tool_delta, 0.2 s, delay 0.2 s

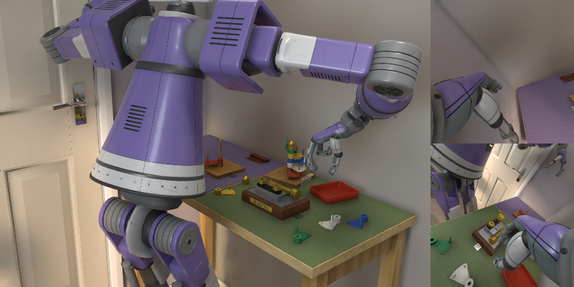R 299 479 1232, -4 100 -5, -83 0 55, 35, tips 15 22 124, 23 72 125, 6 72 125, -10 40 66. L -205 242 1741, 0 100 0, -55 0 -83, 96, tips 15 12 123, 21 -106 124, 4 -106 125, -13 -107 122. Base. Camera 1420, 0 32 95, 100 -1 0

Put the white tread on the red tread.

R512447562500493492499t500500500i500501500r500500500 L500500500500500500500 B500500500
